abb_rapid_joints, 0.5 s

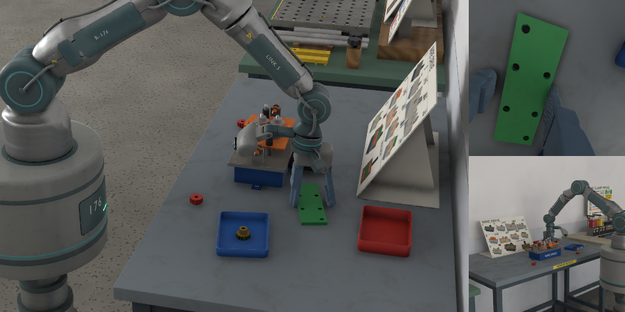R joints -10 51 86 -1 48 -96, 627 102 12, -8 -3 -100, -95 -29 9, 68. Torso joints 208. Base. Camera 867 -1450 941, -22 86 -46, 97 25 2
MoveAbsJ [-10.0,50.9,86.2,-1.0,47.7,-96.3], vmax, fine, tool0;
g_MoveTo 67.9;
Set_torso [208.4];
Set_base [0.0,0.0,0.0];

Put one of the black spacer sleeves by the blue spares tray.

MoveAbsJ [-11.3,43.1,89.9,-0.8,51.0,-92.4], vmax, fine, tool0;
Set_base [0.0,-0.2,0.0];
